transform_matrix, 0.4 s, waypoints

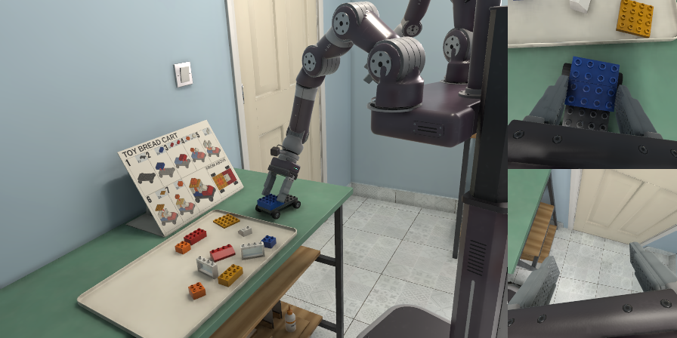R 444 -259 384, 67 14 -73, 53 -78 34, 94. L 432 280 60, -1 58 -81, 100 2 0, 62. Base. Camera -483 1069 611, 74 -58 -35, -64 -76 -9
right matrix: 0.519 0.530 0.671 0.444 0.611 -0.779 0.141 -0.259 0.597 0.337 -0.728 0.384; gripper: 0.094
left matrix: -0.017 1.000 -0.012 0.432 0.814 0.021 0.581 0.280 0.581 0.000 -0.814 0.060; gripper: 0.062
base: 0.000 0.000 0.000

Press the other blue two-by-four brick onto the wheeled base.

right matrix: 0.521 0.530 0.669 0.449 0.613 -0.778 0.140 -0.257 0.594 0.337 -0.730 0.382
left matrix: -0.017 1.000 -0.009 0.432 0.814 0.019 0.581 0.280 0.581 0.003 -0.814 0.058; gripper: 0.076
